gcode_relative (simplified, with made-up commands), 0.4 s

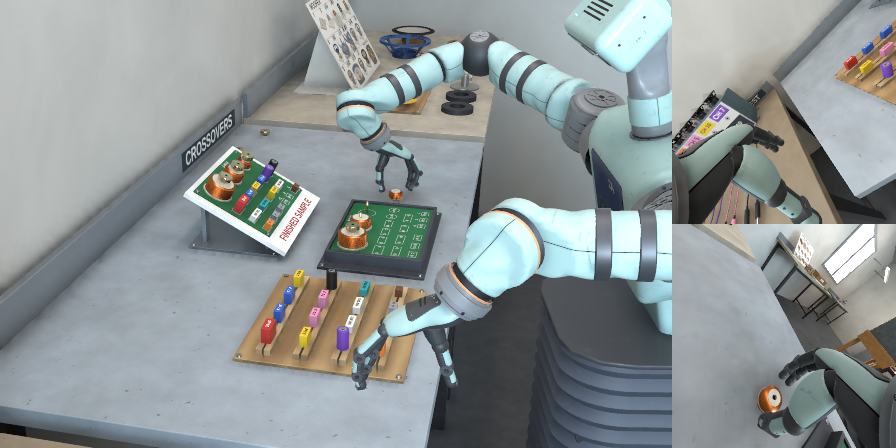R 457 -403 877, 0 0 -100, -94 -33 0, 47, tips 13 9 104, 18 69 105, 4 69 105. L 475 470 995, 0 0 -100, -100 1 0, 81, tips 13 10 103, 18 -89 104, 3 -90 105. Base. Camera 530 1262 1538, 3 -91 -41, -100 -4 1

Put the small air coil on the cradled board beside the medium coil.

T1 G91 G1 X-0.4 Y-0.6 Z-10.9 A0.0 B0.1 C0.4 S32.9
T1 M100 (thumb) 0.1 4.2 0.0
T1 M100 (index) 0.0 -5.5 0.0
T1 M100 (middle) 0.0 -4.6 0.1
